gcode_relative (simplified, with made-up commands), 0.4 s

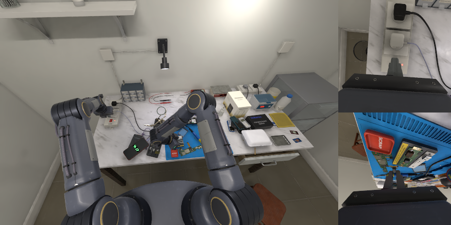R 426 -126 59, 12 -68 -72, 94 31 -13, 9. L 683 374 88, 34 4 -94, 0 -100 -4, 0. Base. Head -6 50. Camera 51 -7 828, 64 -7 -77, -10 -99 0

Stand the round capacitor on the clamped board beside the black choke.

T1 G91 G1 X1.4 Y-0.1 Z-1.1 A-10.9 B-1.7 C21.5 S6.1
T2 G91 G1 X0.0 Y0.3 Z-0.2
